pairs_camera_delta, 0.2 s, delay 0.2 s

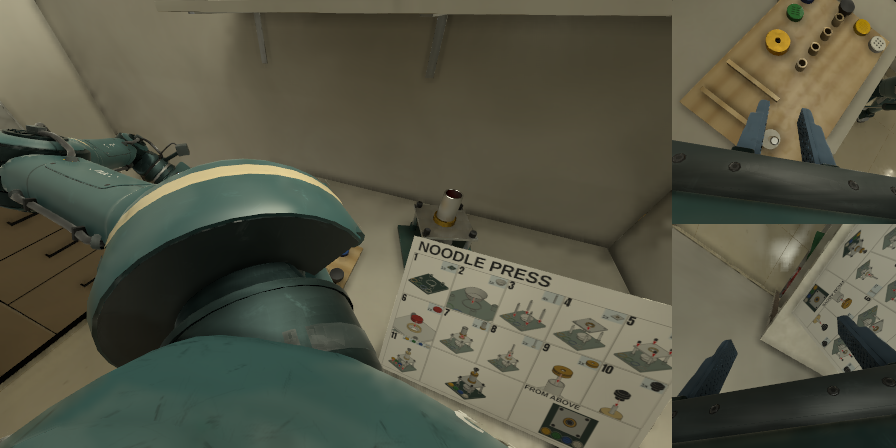R 382 182 140, 0 75 66, -40 -61 69, 110. L -339 -49 665, 63 56 54, 4 67 -74, 32. Base. Head 66 42. Camera 589, 0 -75 -66

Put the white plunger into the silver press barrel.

R: position x=+0 y=+0 z=+0 | L: position x=-29 y=+15 z=+13 rotation rx=-0.9 ry=-2.0 rz=-2.6 | base forward=+0 left=+0 turn_left=+0.0
